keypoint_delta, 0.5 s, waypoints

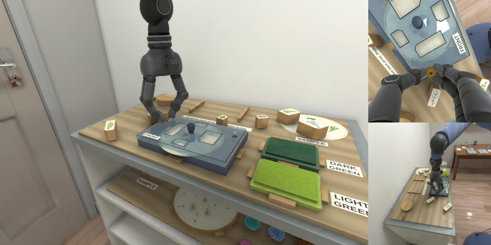R -63 203 500, -1 100 0, -91 -1 -42, 12, tips 0 -18 175, 15 16 177, -15 16 176. Camera 276, -2 43 90, 100 5 0

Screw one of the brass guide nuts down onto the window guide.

R500502497488499477511499524t500516493i500488495m500487495
